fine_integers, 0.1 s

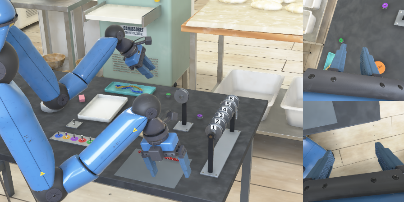R 501 -176 119, 29 3 -96, 77 -61 21, 94. L 608 448 171, 61 12 -78, -41 -79 -45, 33. Base. Camera 172 -1281 890, 22 88 -43, 97 -26 -3
50108,-17596,11884,26941,13375,4164,9400,60803,44772,17143,-25788,8045,-8376,3342,0,0,0

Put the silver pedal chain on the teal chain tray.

50114,-17608,11880,26943,13377,4169,9400,62992,40222,19020,-26385,8326,-9018,3342,-2,9,-2
